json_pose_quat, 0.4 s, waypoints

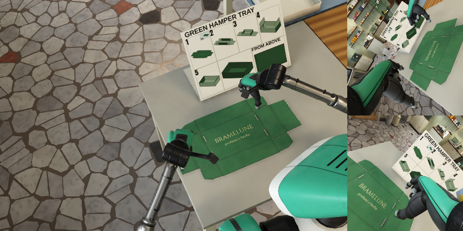R 594 -76 164, -7 0 -100, 98 20 -7, 48, tips 15 3 125, 15 89 126, 6 43 74, -10 40 66, -21 39 59. L 472 218 199, 11 8 -99, -86 51 -5, 68, tips 15 10 124, 15 -103 125, 6 -43 74, -10 -40 66, -22 -39 60. Base. Camera -138 341 1327, 55 -10 -83, -35 -93 -12
{"right": {"position": [0.594, -0.076, 0.164], "rotation": [0.025, -0.633, -0.773, 0.023], "gripper": 0.048, "thumb": [0.015, 0.003, 0.125], "index": [0.015, 0.089, 0.126], "middle": [0.006, 0.043, 0.074], "ring": [-0.010, 0.040, 0.066], "little": [-0.021, 0.039, 0.059]}, "left": {"position": [0.472, 0.218, 0.199], "rotation": [0.067, -0.497, 0.865, 0.008], "gripper": 0.068, "thumb": [0.015, 0.010, 0.124], "index": [0.015, -0.103, 0.125], "middle": [0.006, -0.043, 0.074], "ring": [-0.010, -0.040, 0.066], "little": [-0.022, -0.039, 0.060]}, "base": [0.000, 0.000, 0.000]}

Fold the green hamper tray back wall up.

{"right": {"position": [0.630, -0.061, 0.136], "rotation": [0.036, -0.632, -0.773, 0.037], "gripper": 0.041, "thumb": [0.015, 0.009, 0.116], "index": [0.015, 0.084, 0.115], "middle": [0.006, 0.043, 0.075], "ring": [-0.010, 0.041, 0.067], "little": [-0.021, 0.039, 0.060]}, "left": {"position": [0.497, 0.162, 0.170], "rotation": [0.105, -0.358, 0.928, 0.007], "thumb": [0.015, 0.010, 0.125], "index": [0.014, -0.104, 0.124], "middle": [0.006, -0.043, 0.075], "little": [-0.022, -0.038, 0.060]}}
